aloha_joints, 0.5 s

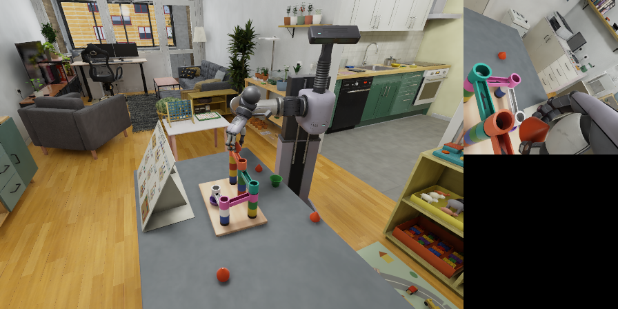R joints 100 86 106 95 -117 -93 48, 452 -485 245, 0 0 -100, 69 -73 0, 30, tips 12 18 104, 20 60 105, 5 61 105, -9 36 47. Torso joints 723. Base. Camera 1197 -569 636, -87 7 -49, 9 100 0
[1.745, 1.505, 1.858, 1.654, -2.039, -1.624, 0.841, 0.38, 0.012, 0.018, 0.104, 0.020, 0.060, 0.105, 0.005, 0.061, 0.105, -0.009, 0.036, 0.047, 0.723, 0.000, 0.000, 0.000]

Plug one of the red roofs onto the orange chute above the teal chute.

[1.740, 1.440, 1.837, 1.626, -2.047, -1.600, 0.869, 0.19, 0.015, 0.043, 0.096, 0.018, 0.046, 0.102, 0.005, 0.048, 0.101, -0.009, 0.035, 0.048, 0.723, 0.000, 0.000, 0.000]
